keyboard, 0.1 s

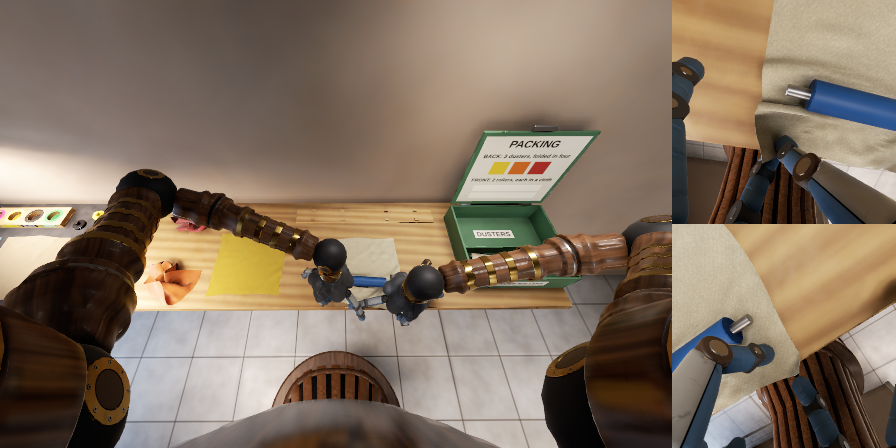R 193 840 257, -3 99 15, 14 15 -98, 35, tips 0 -28 179, 146 0 157, 0 27 178, -145 -3 158. L -15 834 279, 0 100 0, 57 0 82, 0, tips 0 1 179, 115 0 177, 1 -15 183, -119 -5 175. Base. Head 0 56. Camera 872, 0 83 56, 100 0 0

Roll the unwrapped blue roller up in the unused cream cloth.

R> s2 i2 z9 thumb 0 -5 0 middle 0 4 0
